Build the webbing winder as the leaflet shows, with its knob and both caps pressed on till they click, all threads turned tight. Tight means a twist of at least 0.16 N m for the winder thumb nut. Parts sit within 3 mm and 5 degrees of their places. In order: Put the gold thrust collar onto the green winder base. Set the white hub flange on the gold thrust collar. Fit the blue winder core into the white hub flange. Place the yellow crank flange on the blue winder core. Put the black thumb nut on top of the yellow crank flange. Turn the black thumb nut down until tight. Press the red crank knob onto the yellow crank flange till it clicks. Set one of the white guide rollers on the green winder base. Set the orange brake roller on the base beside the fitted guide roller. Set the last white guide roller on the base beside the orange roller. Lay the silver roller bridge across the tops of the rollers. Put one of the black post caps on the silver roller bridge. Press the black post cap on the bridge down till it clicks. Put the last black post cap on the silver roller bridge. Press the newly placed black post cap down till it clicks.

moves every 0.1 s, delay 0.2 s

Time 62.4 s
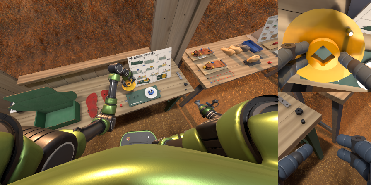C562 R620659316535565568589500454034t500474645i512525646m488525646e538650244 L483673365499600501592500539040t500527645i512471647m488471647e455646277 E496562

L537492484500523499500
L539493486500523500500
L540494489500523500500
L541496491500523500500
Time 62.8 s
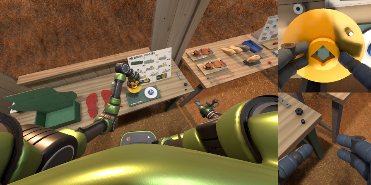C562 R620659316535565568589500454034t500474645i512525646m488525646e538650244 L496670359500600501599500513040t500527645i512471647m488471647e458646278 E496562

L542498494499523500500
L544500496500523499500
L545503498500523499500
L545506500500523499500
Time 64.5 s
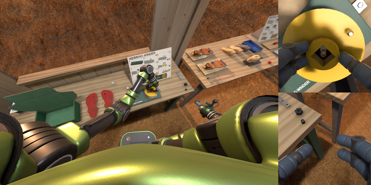C562 R620659316535565568589500454034t500474645i512525646m488525646e538650244 L533686358501600500586500449040t500527645i512471647m488471647e476635291 E496562

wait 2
L499501499501500502500
L499503498501500503500
L500505498
L500506498501500501500
L500506498
L499506498
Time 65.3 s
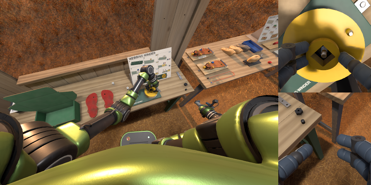C562 R620659316535565568589500454034t500474645i512525646m488525646e538650244 L533687358498600501586502449040t500527645i512471647m488471647e477635291 E496562

L499506499t500480494
L499505499
L499503499
hold
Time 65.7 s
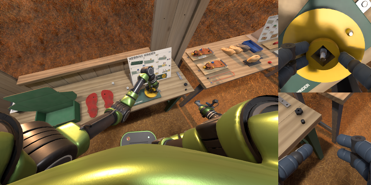C562 R620659316535565568589500454034t500474645i512525646m488525646e538650244 L533690358498600502586503449040t500527645i512471647m488471647e477635290 E496562

hold
L499500499t500485496i500514496m500514496
L499501499t500495499i500505499m500505499
L499500499t500501500i500499500m500499500
Lt500502500i500498500m500498500
L499499499t500503500i500497500m500497500
L499497499t500504500i500496500m500496500
L499489499t500508501i500494500m500493500
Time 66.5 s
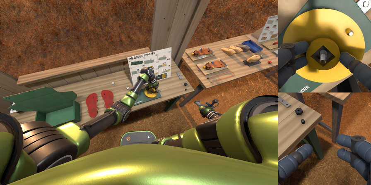C562 R620659316535565568589500454034t500474645i512525646m488525646e538650244 L533691358498600502586502449044t500530645i512469647m488469647e477635291 E496562

L498479499m500495500
L492472498500499500500i500497500m500497500
L484471496501497500500
L469474493501494500500
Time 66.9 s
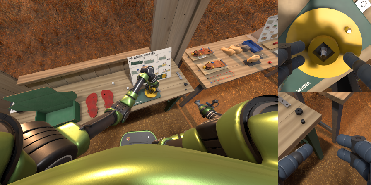C562 R620659316535565568589500454034t500474645i512525646m488525646e538650244 L532686358498600502586503449056t500537646i512464647m488463647e476635290 E496562

L456478490501491499500
L444482487502489499500
L439484485503487498500
L437486484504487499500
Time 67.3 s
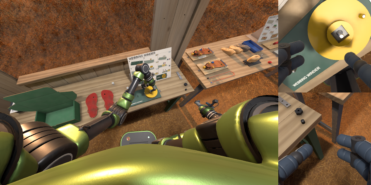C562 R620659316535565568589500454034t500474645i512525646m488525646e538650244 L522678356498600503590503456057t500538646i512463647m488463647e471639287 E496562

L436487483504487499500
L436488482504487499500
L436489481505487499500
L437490480506487499500
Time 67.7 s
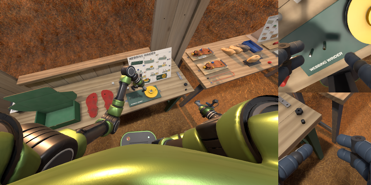C562 R620659316535565568589500454034t500474645i512525646m488525646e538650244 L500673350500600508596502471057t500538646i512463647m488463647e461646276 E496562

L437490480506487499500
L437491478507486499500
L437491478507486499500
L438492476508486500500
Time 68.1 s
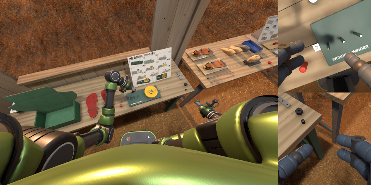C562 R620659316535565568589500454034t500474645i512525646m488525646e538650244 L479669344500599514599502486057t500538646i512463647m488463647e453651263 E496562

L438492476509487500500
L439492475510487501500
L439492475510487501500
L440493474511487502500
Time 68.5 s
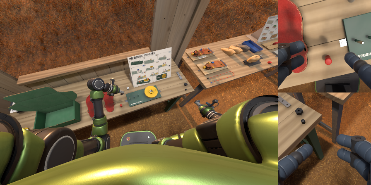C562 R620659316535565568589500454034t500474645i512525646m488525646e538650244 L457667336498597524600501503057t500538646i512463647m488463647e449653248 E496562

L440493473511486502500
L440494472512486503500
L440493472512486503500
L440494471512486504500
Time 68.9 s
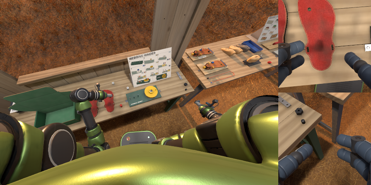C562 R620659316535565568589500454034t500474645i512525646m488525646e539650244 L436664327493593536598501519057t500538646i512463647m488463647e453653236 E496562

L441494470513486505500
L441495470513486506500
L442495469514486506500
L442495468514487507500
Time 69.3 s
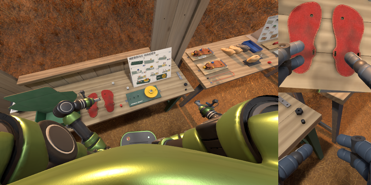C562 R620659316535565568589500454034t500474645i512525646m488525646e539650244 L416662317482586548594500535057t500538646i512463647m488463647e462651229 E496562

L443496468514487507500
L446497469513487508500
L451497471512488508500
L460498476510490507500
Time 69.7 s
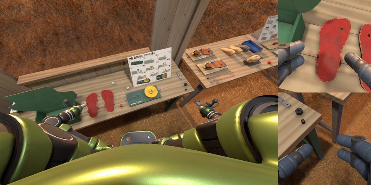C562 R620659316535565568589500454034t500474645i512525646m488525646e538650244 L396660306468575557587500549057t500538646i512463647m488463647e470650233 E496562

L468498481508492506500
L481498488505495504500
L491499493
hold
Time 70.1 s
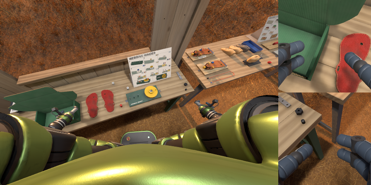C562 R620659316535565568589500454034t500474645i512525646m488525646e538650244 L382659298456565561581500559057t500538646i512463647m488463647e472650238 E496562

hold
L500500500
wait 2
L500500500
L501501500
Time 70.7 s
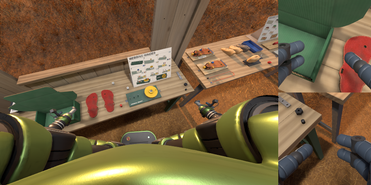C562 R620659316535565568589500454034t500474645i512525646m488525646e538650244 L381658298454564561580501560057t500538646i512463647m488463647e472650239 E496562

hold
hold
L500499500
hold
hold
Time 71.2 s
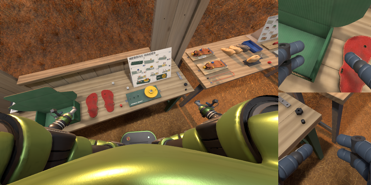C562 R620659316535565568589500454034t500474645i512525646m488525646e538650244 L381659298454564561580501560057t500538646i512463647m488463647e473650239 E496562

B500498501
B501494503
B502487507
B503479511
L503499500 B504471515
